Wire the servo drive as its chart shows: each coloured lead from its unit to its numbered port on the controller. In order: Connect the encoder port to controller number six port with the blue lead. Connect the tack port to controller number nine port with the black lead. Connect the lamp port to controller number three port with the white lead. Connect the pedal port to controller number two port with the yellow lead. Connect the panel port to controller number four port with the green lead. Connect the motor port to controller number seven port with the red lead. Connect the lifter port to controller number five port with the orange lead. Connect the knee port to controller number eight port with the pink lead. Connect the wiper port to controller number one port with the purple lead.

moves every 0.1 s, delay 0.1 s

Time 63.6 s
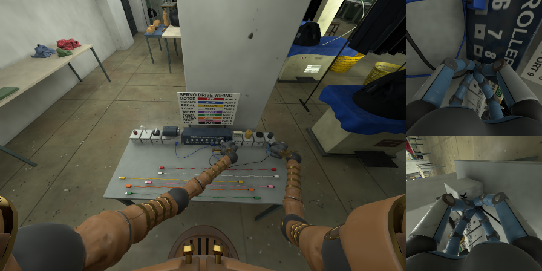C550 R640728417498560580425552459008t500489672i516494674m496516674r491501671e598669268 L551729420507560580427449545006t500510673i516506676m496484676r490499673e473660293 E500550

R499502505506500501500i482506490e525491495 L500500507506500499500
R498501507505500501500e525489499 L500500507505500499500
R498502508505499500500e529487500 L500500508505500500500
R499502506502499500500e527487501 L499500509502500500500
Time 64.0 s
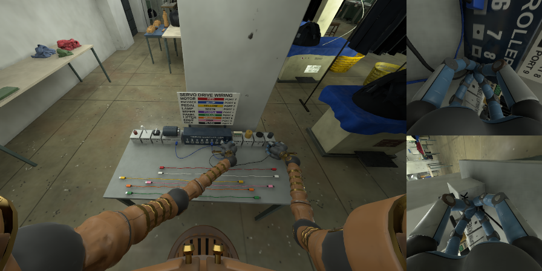C550 R640728419498553585424554464008t500489672i515494674m495516674r492501671e607666264 L551729421508553585426446541005t500510673i515507675m495485675r490499672e473661293 E500550

R499500503498500500500e518490503 L499498509498500500500
R498499503496500500500e511493505 L499498509497500500500
hold
hold
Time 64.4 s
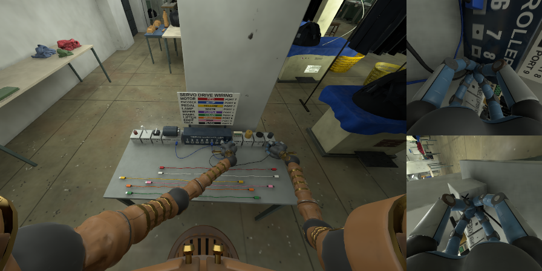C550 R640729420498554584424554464008t500489672i515493674m495516674r492501671e615662264 L551729422508554584427446542005t500510673i515508675m496485675r491499672e473660294 E500550

R499500502
hold
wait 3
R499500499 L499498502
R498500496e505498496 L499498497
